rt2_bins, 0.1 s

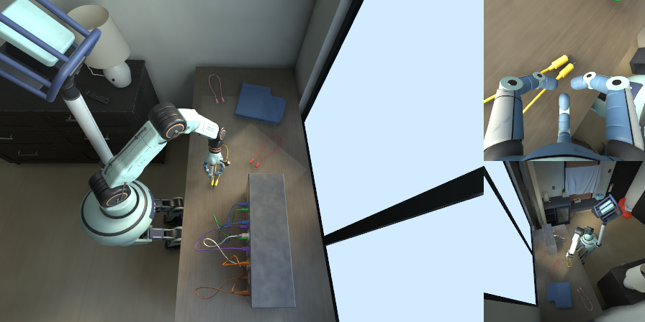R 368 91 34, -21 -54 -81, -95 -7 30, 23, tips 0 -20 133, 17 10 133, -17 10 133. Base. Camera 369 -411 1208, 13 43 -89, 98 -20 5

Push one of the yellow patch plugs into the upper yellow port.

0 127 123 122 128 128 130 213 128 128 128 128 128 128 128 128 128 128 128 128
